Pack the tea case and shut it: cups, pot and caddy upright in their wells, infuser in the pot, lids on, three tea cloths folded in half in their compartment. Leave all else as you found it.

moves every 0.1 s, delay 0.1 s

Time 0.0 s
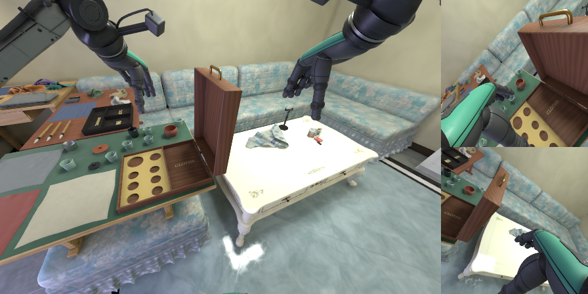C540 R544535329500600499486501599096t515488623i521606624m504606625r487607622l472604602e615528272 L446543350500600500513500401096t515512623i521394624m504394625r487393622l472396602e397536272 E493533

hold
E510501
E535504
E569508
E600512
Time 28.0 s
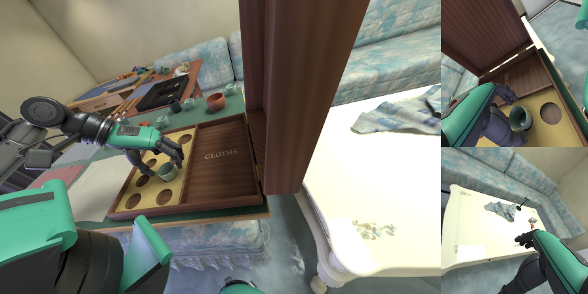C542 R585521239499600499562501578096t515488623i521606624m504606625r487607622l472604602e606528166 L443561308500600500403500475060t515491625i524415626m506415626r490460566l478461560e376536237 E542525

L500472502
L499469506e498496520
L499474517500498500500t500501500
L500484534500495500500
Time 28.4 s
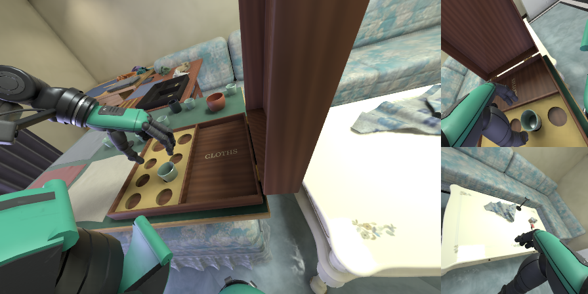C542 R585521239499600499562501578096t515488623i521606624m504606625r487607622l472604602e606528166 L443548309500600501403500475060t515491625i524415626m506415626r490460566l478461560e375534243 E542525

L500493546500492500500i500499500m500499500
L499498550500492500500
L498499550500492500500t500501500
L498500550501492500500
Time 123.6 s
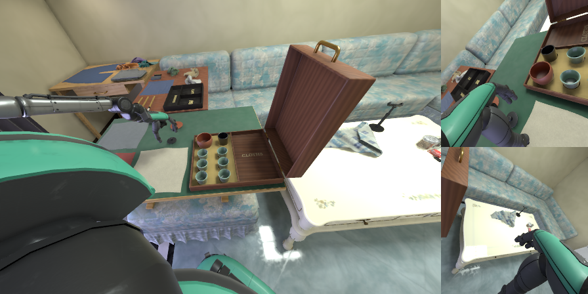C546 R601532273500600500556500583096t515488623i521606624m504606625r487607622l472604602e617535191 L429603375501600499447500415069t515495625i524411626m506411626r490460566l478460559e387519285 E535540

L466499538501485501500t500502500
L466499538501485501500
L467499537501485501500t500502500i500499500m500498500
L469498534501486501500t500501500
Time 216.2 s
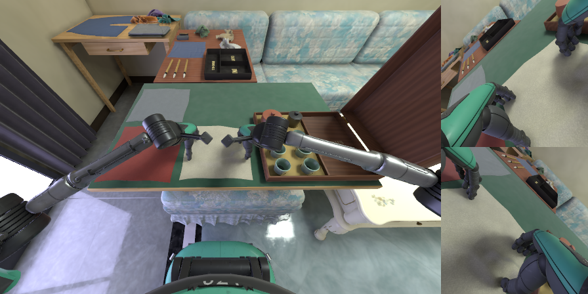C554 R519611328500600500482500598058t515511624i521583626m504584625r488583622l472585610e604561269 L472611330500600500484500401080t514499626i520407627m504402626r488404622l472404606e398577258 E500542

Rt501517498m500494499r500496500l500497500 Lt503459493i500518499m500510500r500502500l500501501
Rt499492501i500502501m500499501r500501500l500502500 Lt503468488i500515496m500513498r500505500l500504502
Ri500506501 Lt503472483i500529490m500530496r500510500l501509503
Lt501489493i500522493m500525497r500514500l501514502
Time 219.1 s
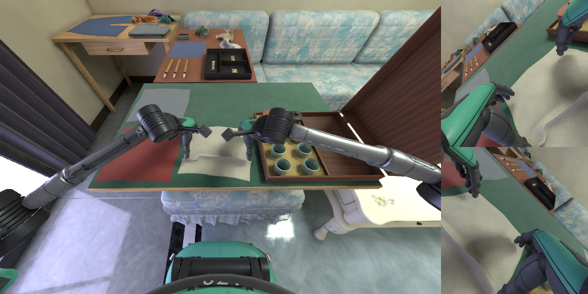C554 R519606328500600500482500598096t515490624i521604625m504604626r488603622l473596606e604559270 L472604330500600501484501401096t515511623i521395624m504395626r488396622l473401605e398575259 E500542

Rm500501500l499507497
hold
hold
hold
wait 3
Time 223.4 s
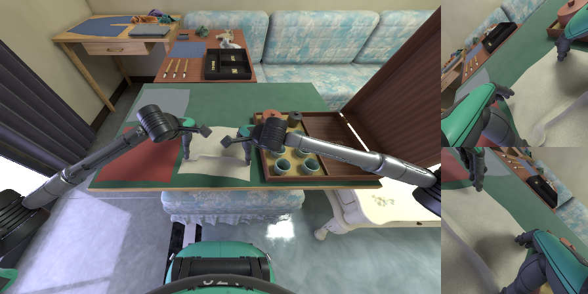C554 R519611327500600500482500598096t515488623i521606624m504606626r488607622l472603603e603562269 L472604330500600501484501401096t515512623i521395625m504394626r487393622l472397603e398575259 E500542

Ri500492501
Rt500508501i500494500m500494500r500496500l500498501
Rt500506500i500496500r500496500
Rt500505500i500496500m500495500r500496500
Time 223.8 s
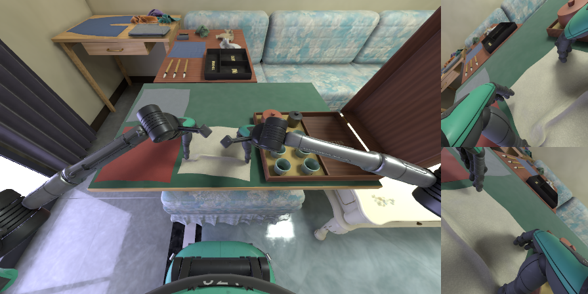C554 R519611327500600500482500598088t515497624i521597626m504603625r488602622l472599605e603562269 L472604330500600501484501401096t515512623i521395625m504394626r487393622l472397603e398575259 E500542

Rt500505500i500495500m500494500r500496500
Rt500506500r500496500
Rt500507500i500496500m500494500r500496500
Ri500495500m500494500r500496500
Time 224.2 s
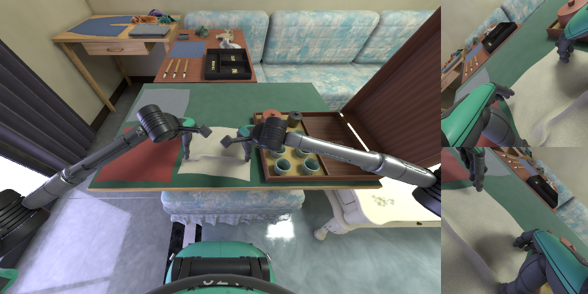C554 R519611327500600500482500598078t515501624i521591625m504597625r488597622l472600605e603561269 L472604330500600501484501401096t515512623i521395625m504394626r487393622l472397603e398575259 E500542

Rt501506500m500494500r500496500
Rt501506501i500495500m500494501r500496500
Ri500495500m500494500r500496500l500503499
Rt500505500i500495500r500496500
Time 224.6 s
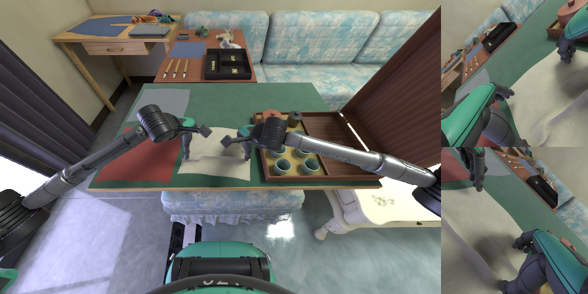C554 R519611327500600500482500598068t515506624i521587625m504592625r488592622l472600605e603561269 L472604330500600501484501401096t515512623i521395625m504394626r487393622l472397603e398575259 E500542

Rt500503500i500495500m500495500r500496500
Ri500495500m500495500r500496500
Rt500504500i500495500m500495500r500495500
R500501500i500495500m500495500r500495500
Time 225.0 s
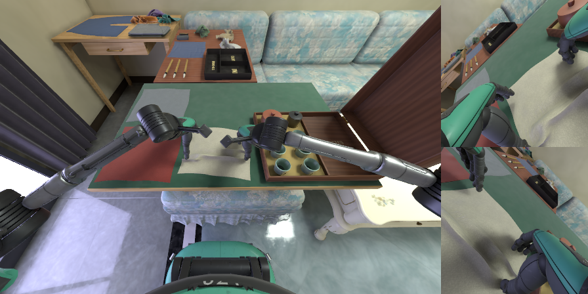C554 R519611327500600500482500598060t515508624i521580625m504586625r488586622l473601604e603561269 L472604330500600501484501401096t515512623i521395625m504394626r487393622l472397603e398575259 E500542

Ri500495500m500495500r500495500
Rt500504500i500495500m499495500r500495500
Rt500504500i500495500m499495500r500495500
Rt500505500i500494500m500495500r500495500
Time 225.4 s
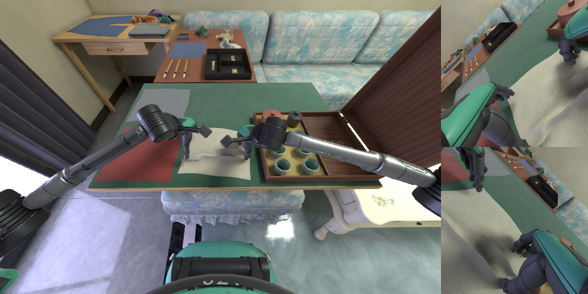C554 R519611327500600500482500598054t515509624i521576626m504581625r488580622l473601604e603561269 L472604330500600501484501401096t515512623i521395625m504394626r487393622l472397603e398575259 E500542

Ri500494500m500495500r500495500
Rt501505500i500494500m500495500r500495500
Ri500493499m500495500r500495500
Rt500504500i500492499m500495500r500494500
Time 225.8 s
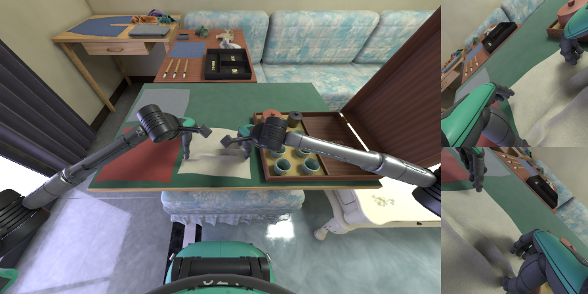C554 R519611327500600500482500598047t515512624i521573626m504575625r488575622l473601604e603561269 L472604330500600501484501401096t515512623i521395625m504394626r487393622l472397603e398575259 E500542

Rt500504500i500493499m500495500r500494500
Rt500505500i500495500m500495500r500494500
Ri500496500m500495500r499494500
Rt500505500i500496500m500495500r499494500
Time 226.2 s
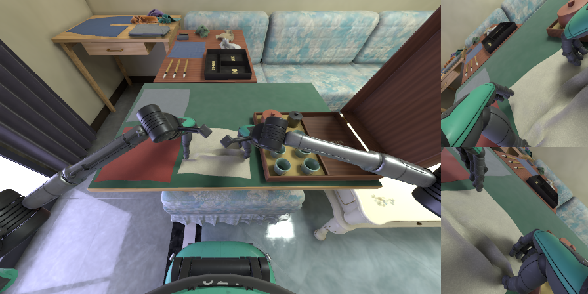C554 R519611327500600500482500598037t515514625i521564625m504568625r488567622l473601604e603561269 L472604330500600501484501401096t515512623i521395625m504394626r487393622l472397603e398575260 E500542

Ri500495500m500495500r500494500
Rt500506500i500495500m500495500r500494500
Ri500495500m500495500r500494500
Rt500507500i500495500m500495500r500494500
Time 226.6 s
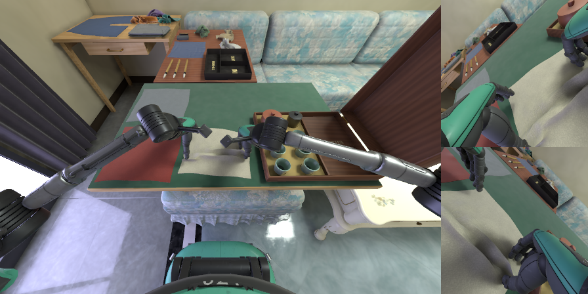C554 R519611327500600499482501598031t514515625i521559625m504563625r488559622l472601604e603561269 L472604330500600501484501401096t515512623i521395625m504394626r487393622l472397603e398575260 E500542

Rt501502500i500495500m500495500r500494500
Ri500494500m500494500r500494499
Ri500494500m500494500r500494499
Ri500494499m500494499r500494500
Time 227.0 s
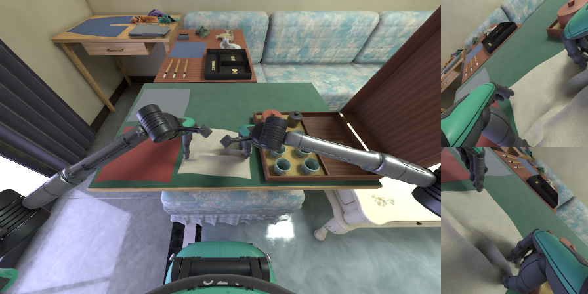C554 R519611327500600499482501598025t515515625i521553626m504557626r487552622l472601604e603561269 L472604330500600501484501401096t515512623i521395625m504394626r487393622l472397603e398575260 E500542

Ri500494498m500493499
hold
Rm500495500
Rt500507499i500502501m501500500l500499500
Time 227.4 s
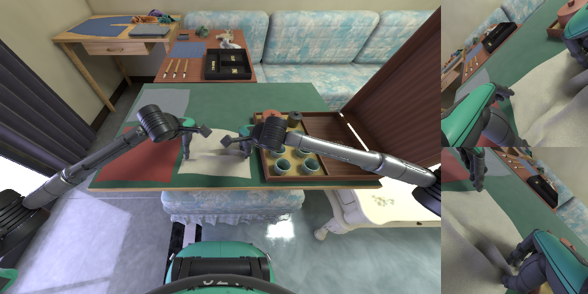C554 R519611327500600500482500598018t515515625i521546624m504550625r487547622l473601604e603561269 L472604330500600501484501401096t515512623i521395625m504394626r487393622l472397603e398575260 E500542

Rt500512498i500499500m500500499
Rt500508499i500500501m500498500l500497501
Rt500507500m500498500l499495502
Rt501509499i500498499m500497499l499492503
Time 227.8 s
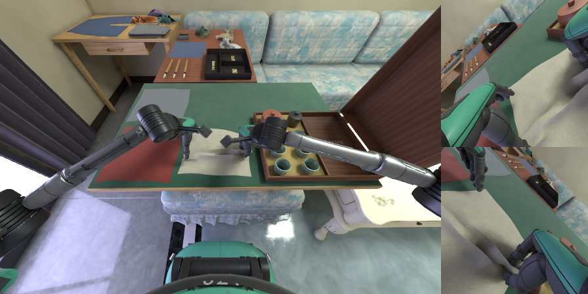C554 R519611327500600499482500598011t515521624i521546624m504548625r487547622l473596607e603561269 L472604330500600501484501401096t515512623i521395625m504394626r487393622l472397603e398575260 E500542

Rt501511499i500497499m500496499l499489502
Rt501511498i500497499l500487500
Rt501508499l500484499
Rt501508499l500484499
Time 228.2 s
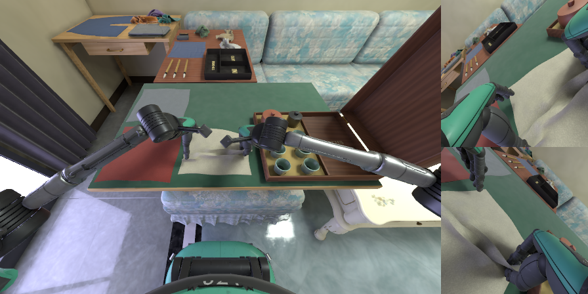C554 R519611327500600500482500598002t515527624i521543623m504545625r487547622l473579610e603561269 L472604330500600501484501401096t515512623i521395625m504394626r487393622l472397603e398575260 E500542

Rl500483500
Rt501508498l500483500
Rl500483500
Rl501488500
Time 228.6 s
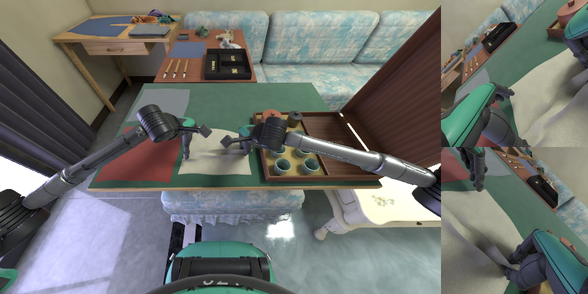C554 R519611327500600500482500598002t515528624i521544623m504545625r487547622l472561609e603561269 L472604330500600501484501401096t515512623i521395625m504394626r487393622l472397603e398575260 E500542

hold
hold
hold
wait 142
L501503499
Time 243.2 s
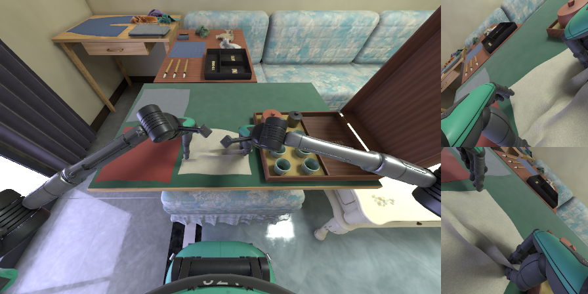C554 R519611327500600500482500598001t515528624i521544623m504545625r487547622l473549609e603561269 L472604330500600501484501401096t515512623i521395625m504394626r487393622l472397603e398575259 E500542

L501507499
L502509498499500500500
L502508498
L501507499
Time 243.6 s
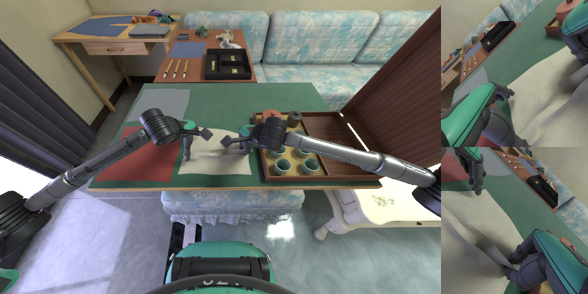C554 R519611327500600500482500598001t515528624i521544623m504545625r487547622l473549609e603561269 L473607329500600500484500401096t515512623i521395625m504394626r487393622l472397603e398576259 E500542

L500507500
L500506500
L500505500
L500504500
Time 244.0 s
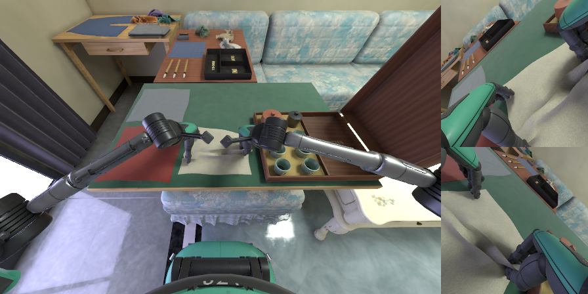C554 R519611327500600500482500598001t515528624i521544623m504545625r487547622l473549609e603561269 L473610329500600500484500401096t515512623i521395625m504394626r487393622l472397603e399577258 E500542

L500504500
hold
hold
hold
L500501500
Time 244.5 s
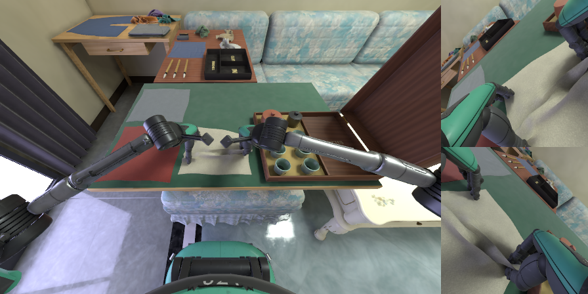C554 R519611327500600500482500598001t515528624i521544623m504545625r487547622l473549609e603562269 L473611329500600500484500401096t515512623i521395625m504393625r487393622l472397603e399577258 E500542

Lt500492502i500503501m500503500r500503500l500503501
Lt500490502i500505501m500505500r500505500l500504502
L500501501l500505502
Lt500494500m500505500r500504499l500505503
Lt500495500i500499499m500506500r500504500l500505502
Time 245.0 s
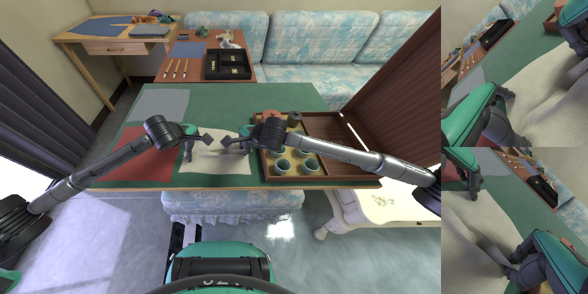C554 R519611327500600500482500598001t515528624i521544623m504545625r487547622l473549609e603562269 L473611330500600500484500401090t515505624i521402627m504396625r488398622l473404607e399577258 E500542

Lt500496500i500498499m500506500r500504500l500505502
Lt500495500i500494498m500506500r500505500
Lt500495500m500506500l500507501
Lt500495500m500506500r500504500
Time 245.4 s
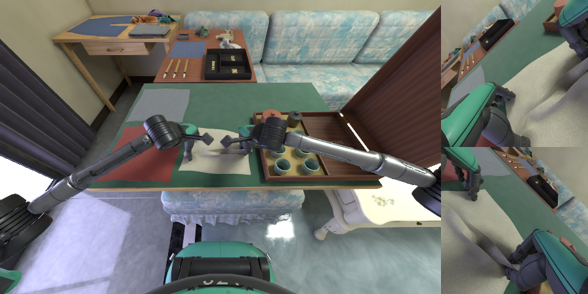C554 R519611327500600500482500598001t515528624i521544623m504545625r487547622l473549609e603562269 L473611330500600500484500401083t515500624i521402627m504401625r488404622l473410609e399577258 E500542

Lt500495500m500506500r500505500
Lt500494500m500506500r500505500l500504500
Lr500505500l500505500
Lt500495500m500506500r500505500
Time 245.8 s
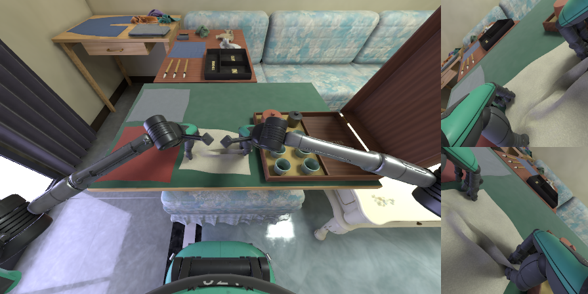C554 R519611327500600500482500598001t515528624i521544623m504545625r487547622l473549609e603562269 L473611330500600500484500401076t515495624i521401626m504405625r488409622l473417609e399577258 E500542

Lt500495500r500505500l500504500
Lt500495500m500506500r500505500l500504500
Lm500505501r500505500l500504500
Lt500495500m500506501r500505500l500504500
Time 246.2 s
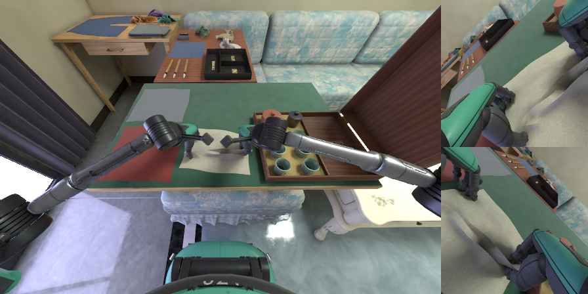C554 R519611327500600500482500598001t515528624i521544623m504545625r487547622l473549609e603562269 L473611330500600500484500401071t515491624i521401626m504410625r488416622l473423609e399577258 E500542

Lt500495500r500505500l500504500
L500501500t500496500m500505500r500505500l500504500
Lt500496500m500505500r500505500l500505500
Lt500496500r500505500l500505500
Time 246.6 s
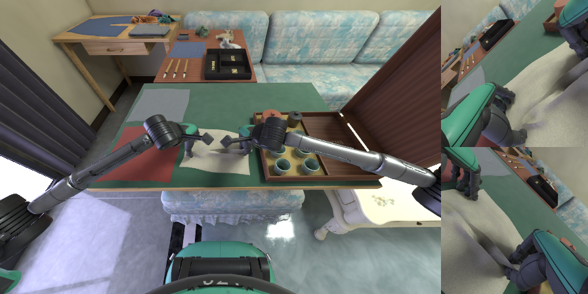C554 R519611327500600500482500598001t515528624i521544623m504545625r487547622l473549609e603562269 L473611330500600501484501401066t515487624i521401626m504411625r488422622l473428609e399577258 E500542

Lm500505500r500505500l500505500
Lt500496500r500505500l500505500
Lm500505500r500505500l500505500
Lt500497500m500505500r500505500l500505500
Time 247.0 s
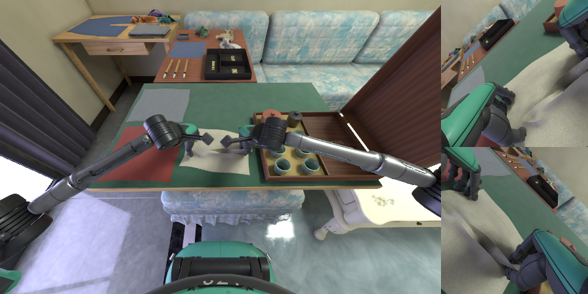C554 R519611327500600500482500598001t515528624i521544623m504545625r487547622l473549609e603562269 L473611330500600501484501401061t515483624i521401626m504413625r488428622l472434609e399577258 E500542

Lt500497500r500505500l500505500
Lt500497500m500505500r500505500l500505500
Lt500496500m499500500r500505500l500506500
Lr500505500l500506500
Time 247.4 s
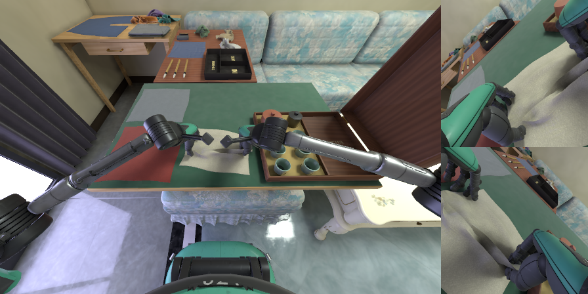C554 R519611327500600500482500598001t515528624i521544623m504545625r487547622l473549609e603562269 L473611330500600501484501401058t515481624i521401626m504414625r488434622l472440609e399577258 E500542

Lt500496500r500505500l500506500
Lt501496500r500505500l500506500
Lt501496500r500505500l501506500
Lt501495500r500505500
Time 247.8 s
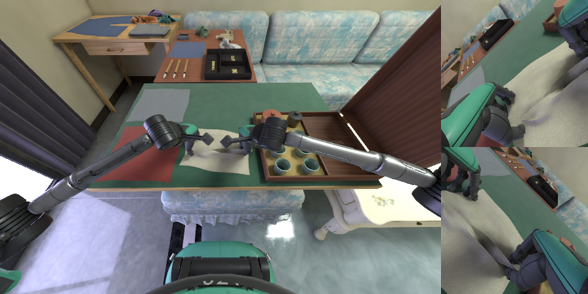C554 R519611327500600500482500598001t515528624i521544623m504545625r487547622l473549609e603562269 L473611330500600500484500401057t514479625i521401626m504413625r488440622l472448610e399577258 E500542

Lt501495500r500505500
Lt500494500r500505500
Lt500493500r500505500
Lt501497499r499499501l498496501
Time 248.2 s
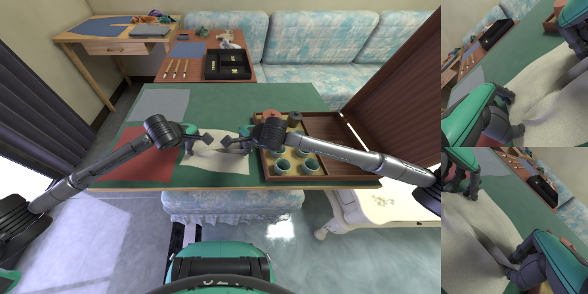C554 R519611327500600500482500598001t515528624i521544623m504545625r487547622l473549609e603562269 L473611329500600500484500401056t514477625i521401626m503413625r488446622l473451609e399577258 E500542

Lt501492498i500499500m501503500r499467500l496471502
Lt501488497i500501501m501504500r500464499l500459499
Lr501471498
hold
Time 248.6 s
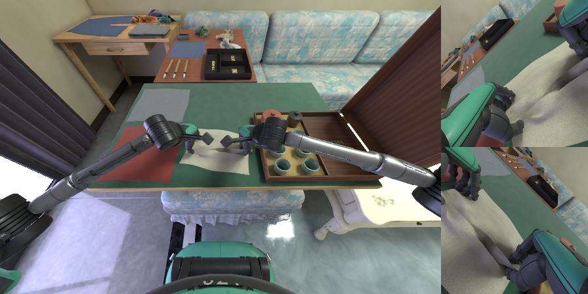C554 R519611327500600500482500598001t515528624i521544623m504545625r487547622l473549609e603562269 L473611330500600500484500401046t515469623i521401626m504414625r487417622l470419611e399577258 E500542

L500501500m500503500r500498500
Li500501501
L500501501
hold
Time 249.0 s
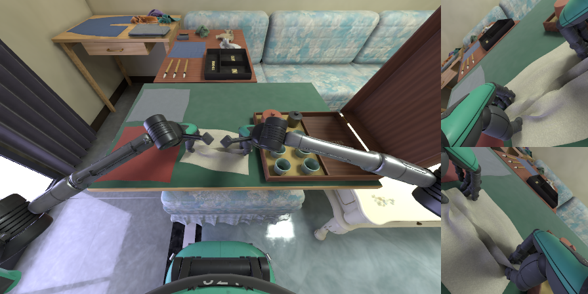C554 R519611327500600500482500598001t515528624i521544623m504545625r487547622l473549609e603562269 L473611330500600500484500401042t515465622i521402627m504414625r487412622l472410609e399577258 E500542

L500501501
hold
L500501501
hold
L499501501
L499501502
hold
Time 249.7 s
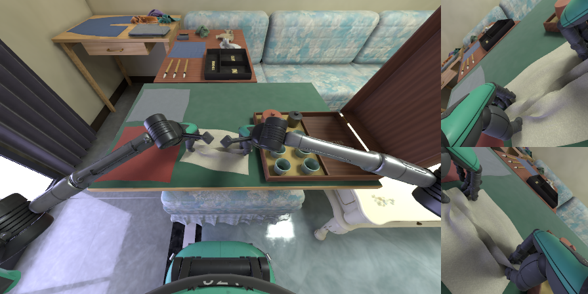C554 R519611327500600500482500598001t515528624i521544623m504545625r487547622l473549609e603562269 L473611330500600500484501401040t515465622i521404627m504416625r487412622l472410609e399577258 E500542

hold
L500502502
hold
L499502502
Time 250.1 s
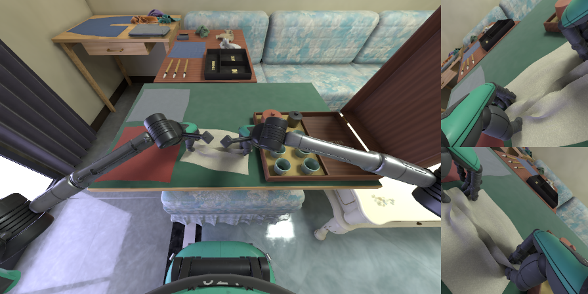C554 R519611327500600500482500598001t515528624i521544623m504545625r487547622l473549609e603562269 L473611331500600500484501401039t515465622i521406628m504417625r487412622l472410609e399577258 E500542

L499502502
L499502502499500501500
L499502502
L499502502
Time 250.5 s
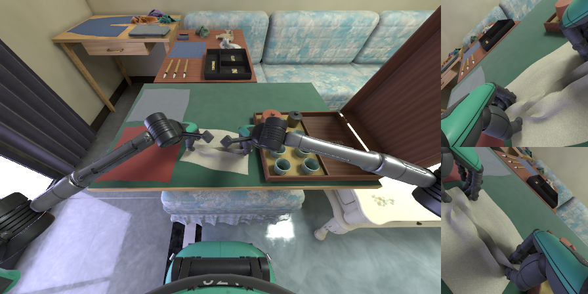C554 R519611327500600500482500598001t515528624i521544623m504545625r487547622l473549609e603562269 L473611331500600500484500401038t515465622i521407628m504417625r487412622l472410609e399577259 E500542

L499502502
hold
L500502502
L500502502
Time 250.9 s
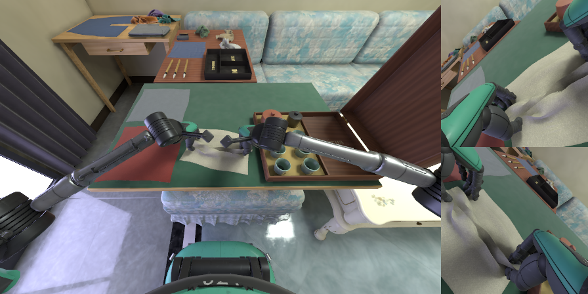C554 R519611327500600500482500598001t515528624i521544623m504545625r487547622l473549609e603562269 L473611332500600500484500401038t515465622i521407628m504417625r487412622l472410609e399577259 E500542

L500502502
L499502502
L499502502
L499502502
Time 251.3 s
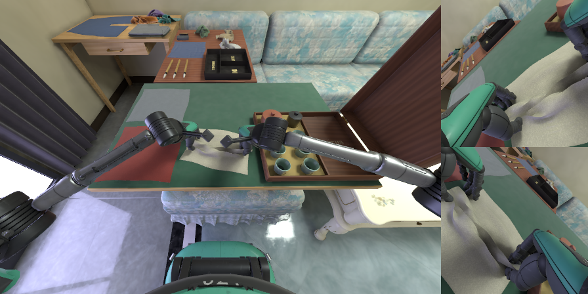C554 R519611327500600500482500598001t515528624i521544623m504545625r487547622l473549609e603562269 L473611332500600500484500401038t515465622i521407628m504417625r487412622l472410609e400577259 E500542

L500502502
L500502502
L499502502
L499502503
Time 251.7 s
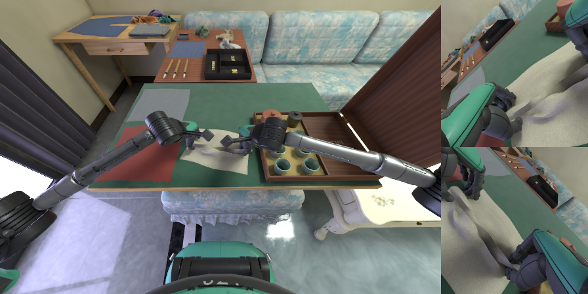C554 R519611327500600500482500598001t515528624i521544623m504545625r487547622l473549609e603562269 L473611333500600500484500401038t515465622i521407628m504417625r487412622l472410609e400577259 E500542

hold
hold
L500502502
hold
L499502502
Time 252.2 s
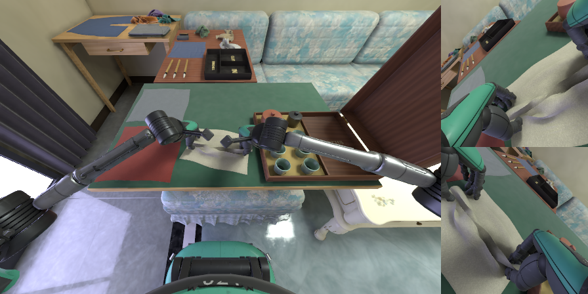C554 R519611327500600500482500598001t515528624i521544623m504545625r487547622l473549609e603562269 L473611333500600500484500401038t515465622i521407628m504417625r487412622l472410609e400577260 E500542

L499502503
hold
hold
L500502502
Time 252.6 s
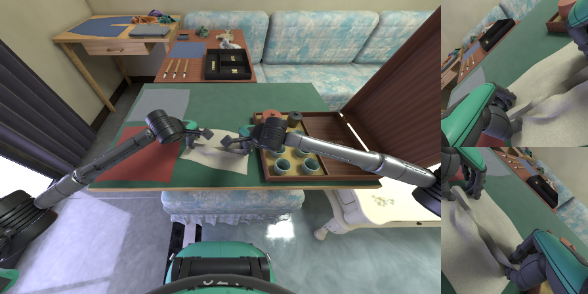C554 R519611327500600500482500598001t515528624i521544623m504545625r487547622l473549609e603562269 L473611334500600500484500401038t515465622i521408628m504417625r487412622l472410609e400577260 E500542

L500502503
hold
L499502502
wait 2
L500499501
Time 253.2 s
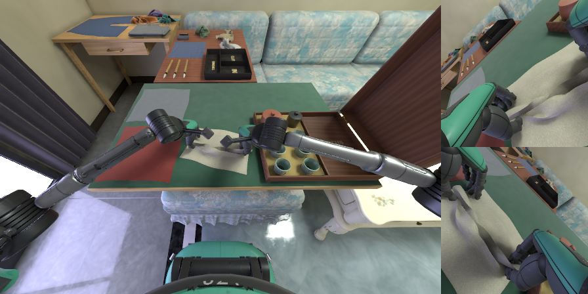C554 R519611327500600500482500598001t515528624i521544623m504545625r487547622l473549609e603562269 L473611334500600500484500401038t515465622i521408628m504417625r487412622l472410609e400577260 E500542

L500497502
L501496503
L500496502
L500496502
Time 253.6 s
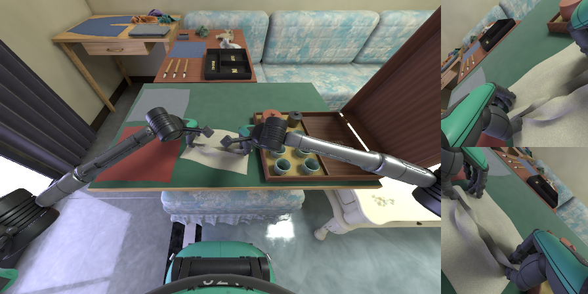C554 R519611327500600500482500598001t515528624i521544623m504545625r487547622l473549609e603561269 L473610335500600500484500401039t516465622i521405627m504417625r487412622l472410609e401577261 E500542

L500496502t499505502i500496498m500505500r500505500l500506500
L500498502i500496498
L500499502t500503502i500496498m500505500r500505500l500505500
L501500503m500505500r500505500l500505500
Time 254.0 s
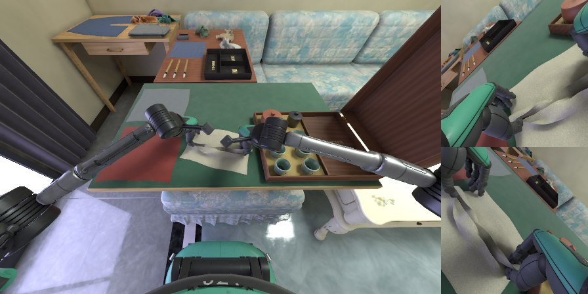C554 R519611327500600500482500598001t515528624i521544623m504545625r487547622l473549609e603561269 L473609335500600500484500401041t515468624i521405627m504421625r487416622l473415609e401577261 E500542

Lt500498500m500505500r500505500l500506500
L500500502t500498500m500505500r500505500
Lt500498500i501491498m500505500r500505500l500505500
Lt500497500m500505500r500505500l500506500
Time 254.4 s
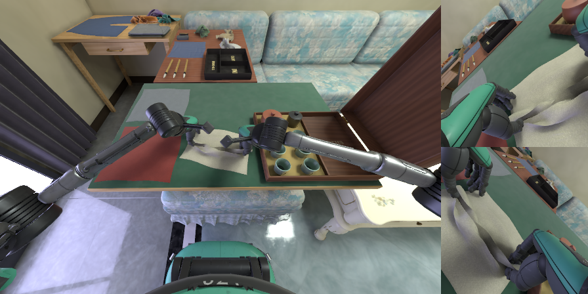C554 R519611327500600500482500598001t515528624i521544623m504545625r487547622l473549609e603561269 L473609336500600500484500401037t515468625i520405627m504427625r487421622l472421609e402577262 E500542

Lt500497500m500505500r500505500l500506500
R500500500 Lt500497500i500496499m500505500r500505500l500505500
Lt500497500m500505500r500505500l500505500
Lt500496500m500505500r500505500l500505500
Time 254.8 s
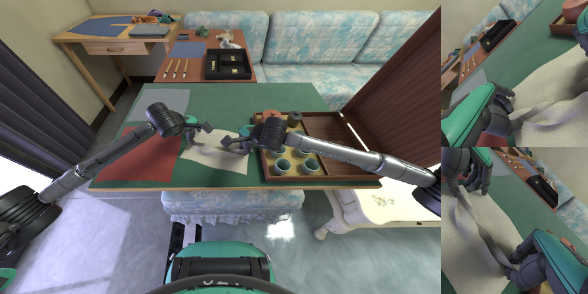C554 R519611327500600500482500598001t515528624i521544623m504545625r487547622l473549609e603561269 L473608337500600500484500401035t515465625i521398626m504432625r487427622l472427609e402577262 E500542

Lt500496500m500505500r500506500l500505500
Lt500496500m500505500r500506500l500505500
Lt500496500m500505500r500506500l500505500
Lt500495500m500505500r500506500l500505500
